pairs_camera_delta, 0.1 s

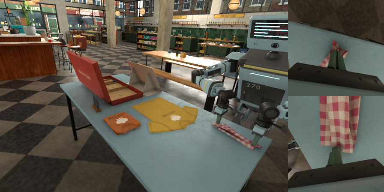R 515 182 1043, -4 92 40, -76 23 -60, 0. L 624 263 846, -4 91 41, -76 23 -60, 3. Base. Camera 588, 4 -91 -41

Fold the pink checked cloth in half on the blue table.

R: position x=+6 y=+0 z=+6 rotation rx=+0.3 ry=+0.1 rz=-0.1 grip=+1 | L: position x=+0 y=+0 z=+0 grip=-3
